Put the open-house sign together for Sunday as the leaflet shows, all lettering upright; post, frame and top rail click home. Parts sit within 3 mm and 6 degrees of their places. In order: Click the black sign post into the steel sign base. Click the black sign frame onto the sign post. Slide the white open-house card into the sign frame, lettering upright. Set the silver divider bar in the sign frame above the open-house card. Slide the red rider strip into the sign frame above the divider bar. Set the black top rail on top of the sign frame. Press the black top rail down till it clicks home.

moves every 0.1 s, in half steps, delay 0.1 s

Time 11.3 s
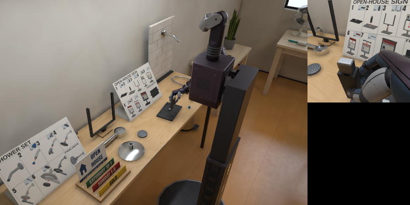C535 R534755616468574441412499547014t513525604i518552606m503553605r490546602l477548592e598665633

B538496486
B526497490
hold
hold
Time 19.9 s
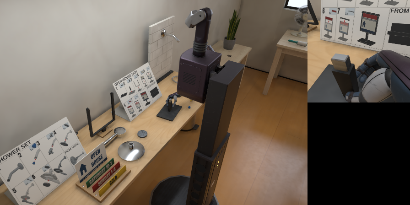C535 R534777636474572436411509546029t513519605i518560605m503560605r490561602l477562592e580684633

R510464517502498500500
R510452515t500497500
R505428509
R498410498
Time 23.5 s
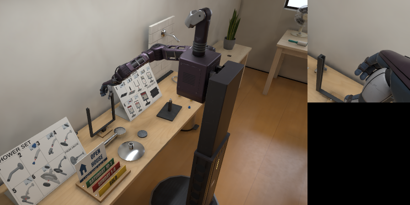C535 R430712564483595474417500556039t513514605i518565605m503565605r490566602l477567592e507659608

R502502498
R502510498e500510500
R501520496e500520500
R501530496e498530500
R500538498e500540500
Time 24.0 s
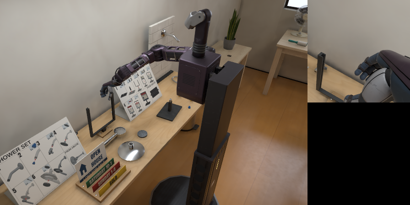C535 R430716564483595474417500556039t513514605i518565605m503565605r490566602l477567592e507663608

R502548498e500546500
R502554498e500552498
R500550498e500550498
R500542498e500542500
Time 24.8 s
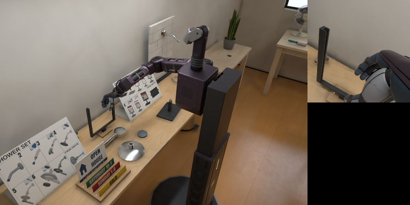C535 R430737564483595474417500556039t513514605i518565605m503565605r490566602l477567592e507683607

R502538498e500538500
R502536498e500536500
R500536498e500536500
R500538498e500538500
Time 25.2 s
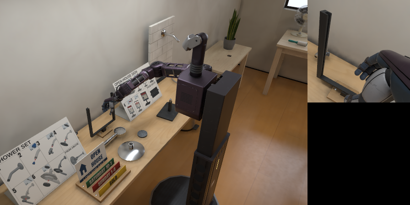C535 R430745564483595474417500556039t513514605i518565605m503565605r490566602l477567592e507691607

R501538496e500538500
R502540498e500540500
R502538498e500540500
R500534498e500538500
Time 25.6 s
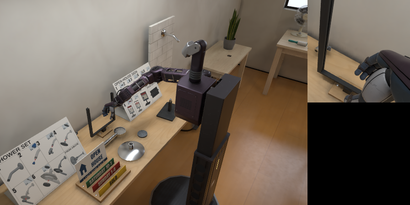C535 R430753564483595474417500556039t513514605i518565605m503565605r490566602l477567592e507700607

R500536498e500538500
R500538498e500538500
R502534498e500536500
R502524498e500528502
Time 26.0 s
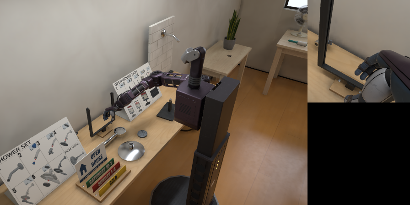C535 R430761564483595474417500556039t513514605i518565605m503565605r490566602l477567592e507708607

R500514498e500518502
R500504498
hold
hold
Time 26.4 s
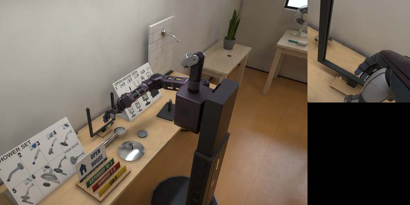C535 R430764564483595474417500556039t513514605i518565605m503565605r490566602l477567592e507710608

hold
R489510507
R475520517
R464530525
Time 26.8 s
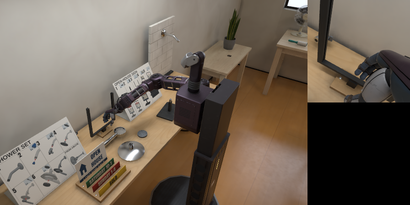C535 R428765566483595474417500556039t513514605i518565605m503565605r490566602l477567592e507711607

R457536531
R467534522
R482526512
R495514503
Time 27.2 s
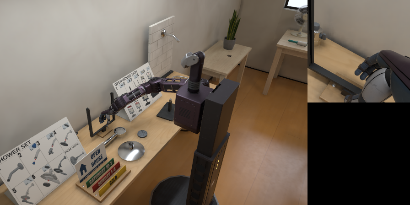C535 R420772571483595474417501556039t513514605i518565605m503565605r490566602l477567592e505716602

R500504500500502502500
hold
hold
R500512498t500501500r500499500l500499500
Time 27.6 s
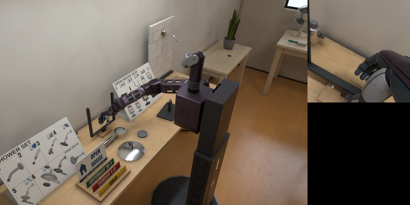C535 R420773571482595474418500557039t513514605i518565605m503565605r490566602l477567592e506716602

R502524500502500500500t500502500r500498500l500498500
R502530500t500510498i500495499m500497499e507530493
R500532498t500503500i500497500m500497500r500497500l500498500e510538489
R500530498t500509499i500495500m500497500l500498500e506534487
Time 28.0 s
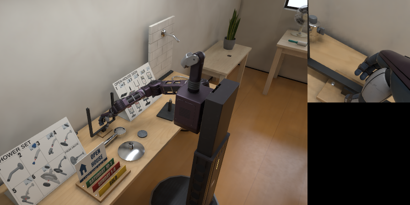C535 R420779572483595475418500557031t513519604i518562605m503563605r490564602l477565592e506722600

R500522498t500499500i500501500m500501500e506524489
R502512498t500497500i500501500m500499500
Ri500501500
hold
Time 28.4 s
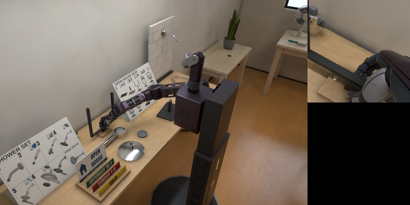C535 R420783572482595475418500557031t513518604i518562605m503562605r490562602l477564592e507725599

Rt500504500i500496500m500495500r500495500l500496500
hold
Ri500496500m500495500r500495500l500495500
Rt500503500i500496500m500495500r500495500l500495500
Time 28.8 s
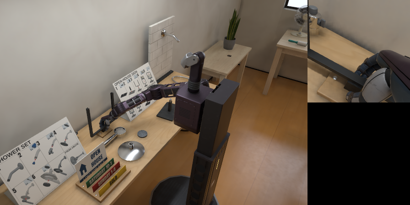C535 R420783572482595475418500557024t513521604i518558605m503558605r490558602l477560592e507725599

Rt500503500i500496500m500495500r500495500l500495500
Rt500503500i500496500m500501500r500495500l500495500
Rt500503500i500500501r500495500l500495500
Rt500503500i500501500r500495500l500494500
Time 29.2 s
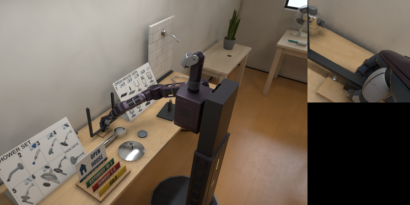C535 R420783572482595475418500557018t513524604i518555605m503556605r490552602l477554592e507725599

Rt500504500r500495500l500494500
R500500498t500504500r500495500l500494500
Rt500501500i500498500m500499500r500501500l500499500
Rt501511496i500492498m501496499r500504500l500504500
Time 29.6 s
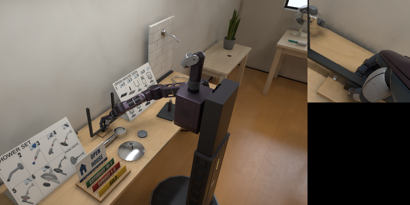C535 R420783572482595475418500557017t513527605i518557605m503557605r490546602l476547592e507725598

Rt502523490i499486495m501493497
Rt503530485i499482493m501492496
Rt503528486i499483494m500492497
Ri500482494m500491497l501499499
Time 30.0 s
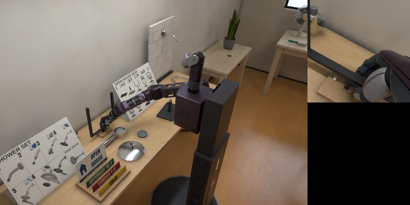C535 R420783572482595475418500557013t512530603i517555605m504556605r490550602l476552592e507725598

hold
Rt504526487
hold
R500496498
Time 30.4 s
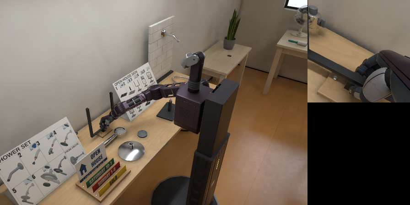C535 R420783572482595475418500557013t513530603i519555605m504556605r490550602l477551591e507725598

R500478498
R502456500
R508430503
R515412506
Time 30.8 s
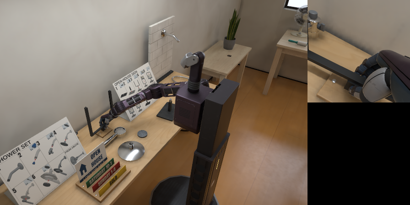C535 R420777572482595475418500557013t513530603i519555606m504556605r490550602l477551591e507721602

R540416518500498500500e518454559
R562432531e542460578
R581456541500496498500e557474583
R593478545e572492580
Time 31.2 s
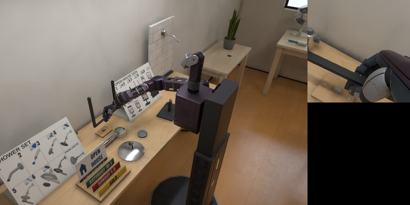C535 R432760578482595475417499555013t513530603i519555606m504556605r490550602l477551591e515714617

R596488548500496498500t505526487i498481493m500490496e579494575
R596492548e582492568
R596492548498496500500e590494563
R596494548498496500500e593490555
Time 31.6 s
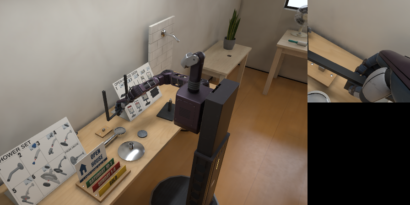C535 R451758588483595475416499554013t514530603i520555606m503556605r490550602l477551591e533713632

R596492548500496498500
R597492546500496498500
R595492545500496498500
R596492548500496498500
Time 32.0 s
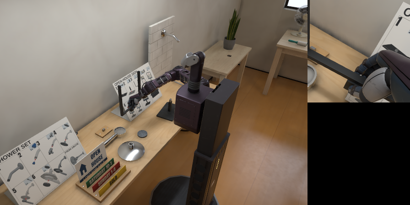C535 R471757599484595474414499551013t514530603i520555606m503556605r490550602l477551591e556710642

R596492548500496498500
R597492546500496500500
R596492548500496500500
R594492547500496498500
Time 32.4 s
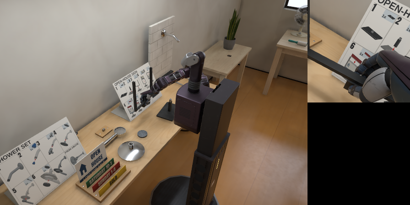C535 R492755610484595474413499549013t514530603i520555606m503556605r490550602l477551591e582706643

R593492545500496498500
R592492547
R592492547500496500500
R592492547
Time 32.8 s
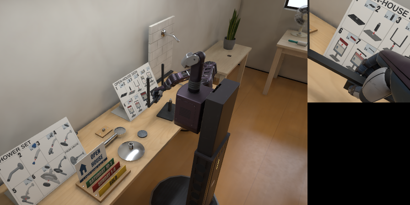C535 R513753621485595473412499547013t514530603i520555606m503556605r490550602l477551591e608699635

R589492544500498498500e591476442
R579494539500496498500i497480492e574486446
R556498530e548488458
R534504519
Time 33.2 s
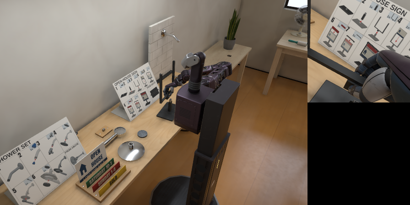C535 R532752630486595473411499545013t514530603i518555605m503556605r490550602l477551591e624695624

R515506508
Rt502526488m501492497
hold
hold
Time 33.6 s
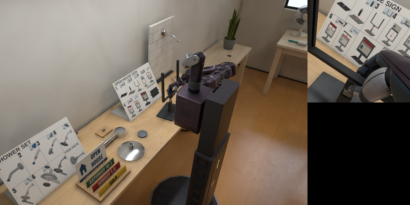C535 R535753632486595473410500544013t515530604i516556605m503555605r490550602l477551591e626694623

hold
hold
hold
R496500497
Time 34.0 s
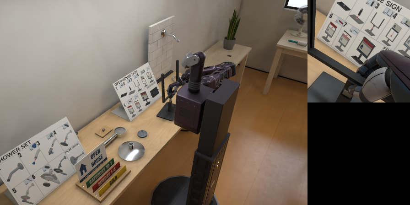C535 R535753632487595473410500544013t514530604i517555605m504555605r490550602l477551591e626694623

hold
hold
hold
R500498500499494504500
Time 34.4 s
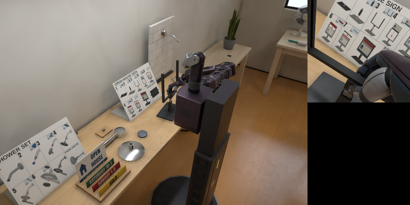C535 R535753632487595473410500544013t514530604i517555605m504555605r490550602l477551591e625694623

R500500500501490508500t501525488
R500500500501488510500
R500500500501490508500
hold
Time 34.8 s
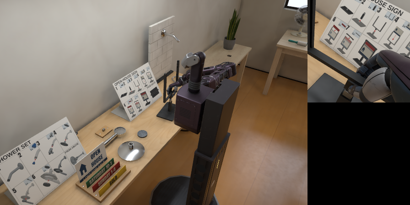C535 R535753632483594472407495537013t513530604i517555605m504555605r490550602l477551591e626694622

R500498500500498502500
hold
hold
hold
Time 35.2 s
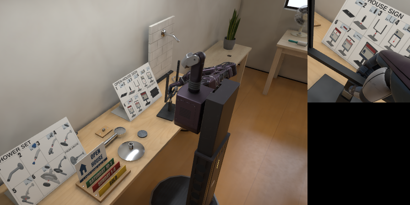C535 R535753632482594471407493536013t513530604i517555605m504555605r490550602l477551591e626694622

R496502497500502500500
R497506495502504498500
R497508495503504496500
R496510497500504498500
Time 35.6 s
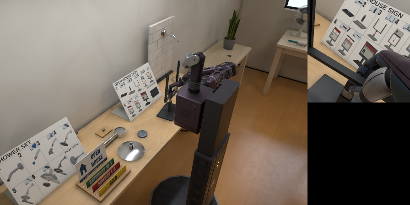C535 R535755632483595473408494538013t513530604i517555605m504555605r490550602l477551591e626694623

R498510498500504498500
R498510498
R498510498
R498510498
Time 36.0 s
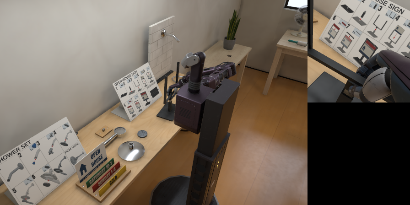C535 R535757632483595473408495540013t513530604i517555605m504555605r490550602l477551591e625694623

R498512498
R498510498
R498510498
R498510498
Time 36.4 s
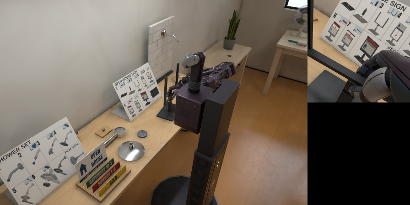C535 R535759632483595473408495540013t513530604i517555605m504555605r490550602l477551591e625694624

R498510498
R498506498
hold
R498500498
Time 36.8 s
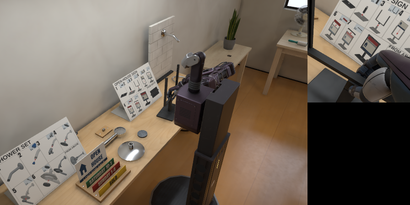C535 R535761632483595473408495540012t513530604i517555605m503555605r490550602l477550591e624694624

hold
Rm500491496
Rt505538475i500472486m500486494l500499500
R498502498t506541472i500470484m500485493
R498506500t506542471i499469484m501484493r500498500
R498510500l500499500
R498514498
R496518497
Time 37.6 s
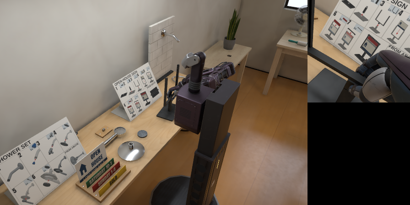C535 R535762632482595474408494540012t514530603i519555605m504555605r490548602l477549591e624694625

R496522497
R496526497t507543467i498471486m500485494l500499500
R496530497
R496532497
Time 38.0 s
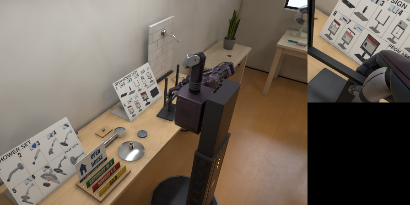C535 R535763632481595474409493540012t514531603i518555605m503555605r490548602l478548591e623695625

R496532499
R498532500
R498532500
R496532499
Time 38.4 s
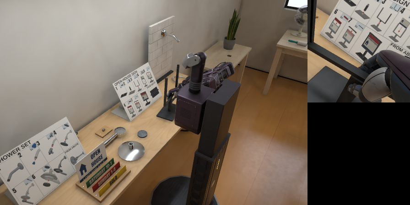C535 R535765632481595474408493539011t516531603i517555605m502555605r490548602l478548591e622695626

R496532501
R496500501500500500500
hold
hold
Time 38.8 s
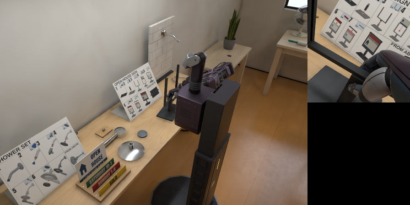C535 R535765632481595474408493539012t516531603i517555605m502555605r490548602l478548591e623695626

hold
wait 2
R494498501
R494496501
R494494501
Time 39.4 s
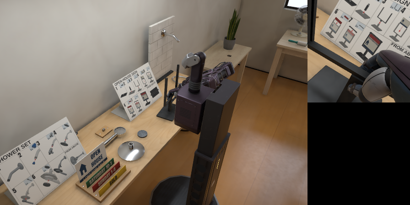C535 R535765632481595473408493539012t516531603i517555605m502555605r490548602l478548591e623695626

hold
hold
R496500497500500500500
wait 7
Rt503533480i500478491m502489495
R496498499t501511496i500493498m501497499
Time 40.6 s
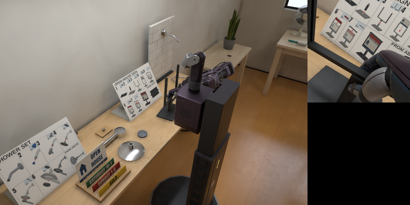C535 R535765632481595473408493539012t516531603i518556606m502555605r490548602l478548591e623695626

R496498501t500499500i499501500m500501500r500501500l500501500
Rt499497500i498503500m499503500r500504500l500504500
Rt499495500i499505500m499505500r500507500l500507500
Rt498491500i499507500m500506500r500510500l500509501
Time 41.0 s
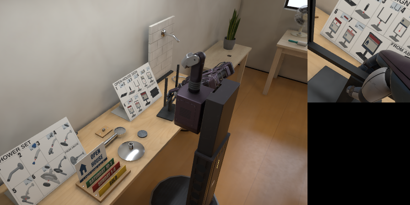C535 R534765632481595473408493539020t516526604i518559606m502558606r490552602l478552591e623695626

Rt497491500i500502500m501501500l499509501
Rt497495501i500498500
hold
hold
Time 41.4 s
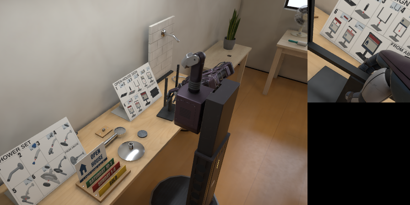C535 R534765632481595473408493539028t513519605i517559606m503559606r490559602l477561592e623695626

Rt500501500
R498502498
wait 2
R496498497r500501500l500501500
R499482496t500498500i500502500m500502500r500502500l500503500
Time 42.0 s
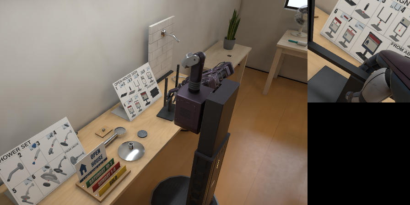C535 R534765632481595473408493539027t513519605i517559606m503559606r490560602l477561592e623695626

R499464496t500495500i500505500m500505500r500505500l500505500
R499448496
R499434496t500498500i500502500m500502500r500502500
R492418499500502500500
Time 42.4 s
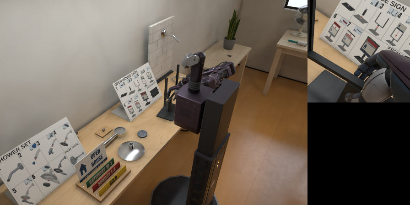C535 R535756632481595474408493539036t513515605i517564606m503564606r490564602l477565592e626693622

R484406500500504500500t500502500i500498500r500498500l500498500
R467410502496508497500t500508499i500495499m500498499
R455422504494514497500t500503500i500497500m500497500r500497500l500497500
R455446506496514499500t501511498i500494499m500496499
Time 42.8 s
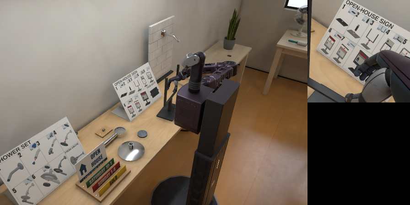C535 R529735632481594473411495545028t513520604i517560605m503562605r490562602l477564592e624692624

R459462503496510499500t499500500i500499500m500497500r500497500l500497500
R452464493496510499500t500509498i500494499m500497499
R442460484496514499500t499496501i500501500m500501500r500498500l500498500
R428458468496514497500t500504500i500497500m500499500
